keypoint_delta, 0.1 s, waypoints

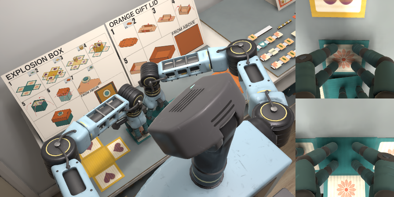R -44 998 670, 4 100 -5, 81 0 58, 23, tips 19 -20 131, 19 20 131, -19 20 131, -19 -19 131. L -119 1005 599, 0 100 0, -58 0 81, 22, tips 19 19 131, 19 -19 131, -19 -19 131, -19 20 131. Base. Camera 1870, -6 80 60, 100 8 0

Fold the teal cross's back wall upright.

R500504501504500501496500495t500501500i500500500m500500500r500499501 L500505501499500502504499494t500500500i500499501m500499501r500501500 B500500500
